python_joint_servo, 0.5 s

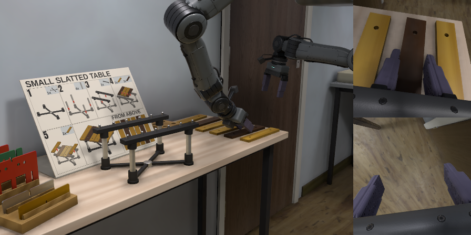R joints -11 -4 -2 112 15 -94 90, 395 -223 111, 14 8 -99, 96 -25 11, 94. L joints 39 47 -103 93 -8 12 -152, 294 76 25, 3 -80 -59, -100 -4 -1, 38. Torso joints 574. Base. Camera -634 1214 415, 74 -63 -24, -65 -76 0
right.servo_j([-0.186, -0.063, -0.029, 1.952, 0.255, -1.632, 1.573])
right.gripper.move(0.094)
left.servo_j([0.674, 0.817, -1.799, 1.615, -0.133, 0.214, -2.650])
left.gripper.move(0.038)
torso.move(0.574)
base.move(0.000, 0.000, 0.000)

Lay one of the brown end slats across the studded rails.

right.servo_j([-0.186, -0.062, -0.029, 1.953, 0.255, -1.633, 1.573])
left.servo_j([0.695, 1.014, -1.781, 1.847, -0.107, 0.129, -2.592])
left.gripper.move(0.028)
